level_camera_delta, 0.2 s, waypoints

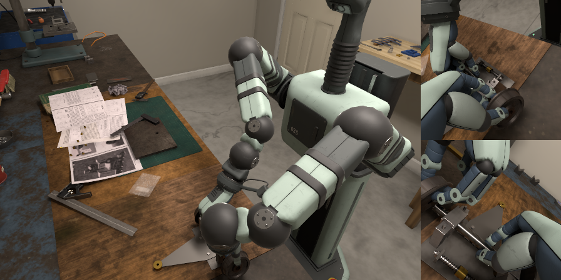R 17 609 432, 10 97 -21, -91 0 -42, 0, tips 13 32 104, 13 47 106, 5 38 53, -8 36 47. L 52 576 339, 24 94 -22, 23 -27 -93, 9, tips 17 -32 104, 19 -55 104, 2 -52 102, -9 -34 55. Base. Camera 1544, 0 60 80, 100 0 0

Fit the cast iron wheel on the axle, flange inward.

R500496501499499501500t504527486i507470482m500500500r500499501 L498499507500499497491t501472485i499514495m502511494r500500500 B500500500
